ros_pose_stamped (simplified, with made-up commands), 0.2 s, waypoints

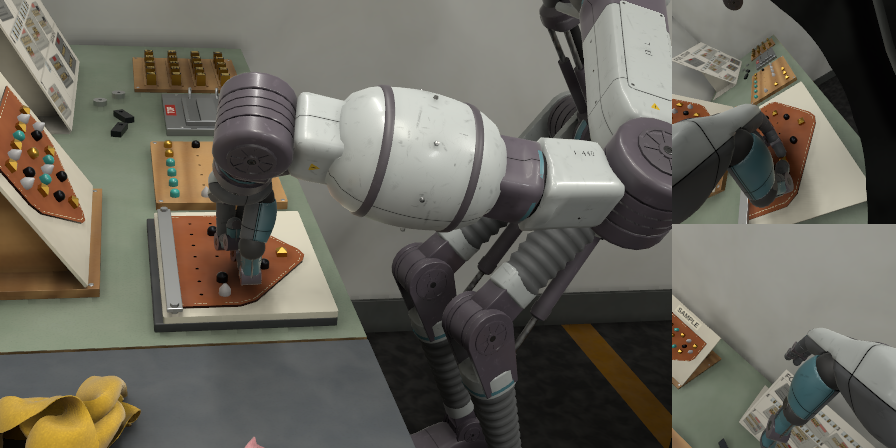R 773 -186 1200, 0 0 -100, 100 0 0, 119, tips 21 -14 152, 30 130 154, 6 130 155. L 683 395 808, 1 5 -100, 10 99 5, 0, tips 24 -43 133, 27 -70 136, 9 -56 79. Camera 1036 1355 1357, -40 -81 -42, -91 41 8
right_pose: {position: {x: 0.7728, y: -0.1862, z: 1.2001}, orientation: {x: 0.707, y: 0.707, z: 0.001, w: 0.002}}
right_gripper: {position: 0.1190}
right_thumb: {thumb_x: 0.0213, thumb_y: -0.0136, thumb_z: 0.1519}
right_index: {index_x: 0.0299, index_y: 0.1296, index_z: 0.1536}
right_middle: {middle_x: 0.0057, middle_y: 0.1302, middle_z: 0.1545}
left_pose: {position: {x: 0.6834, y: 0.3947, z: 0.8083}, orientation: {x: 0.050, y: 0.998, z: 0.024, w: 0.003}}
left_gripper: {position: 0.0001}
left_thumb: {thumb_x: 0.0238, thumb_y: -0.0427, thumb_z: 0.1332}
left_index: {index_x: 0.0270, index_y: -0.0703, index_z: 0.1359}
left_middle: {middle_x: 0.0090, middle_y: -0.0561, middle_z: 0.0786}

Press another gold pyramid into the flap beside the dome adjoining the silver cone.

right_pose: {position: {x: 0.7730, y: -0.1865, z: 1.1999}, orientation: {x: 0.707, y: 0.707, z: 0.000, w: 0.000}}
left_pose: {position: {x: 0.6834, y: 0.3947, z: 0.7993}, orientation: {x: 0.050, y: 0.998, z: 0.023, w: 0.005}}
left_gripper: {position: 0.0000}
left_thumb: {thumb_x: 0.0248, thumb_y: -0.0485, thumb_z: 0.1300}
left_index: {index_x: 0.0281, index_y: -0.0635, index_z: 0.1325}
left_middle: {middle_x: 0.0090, middle_y: -0.0562, middle_z: 0.0786}
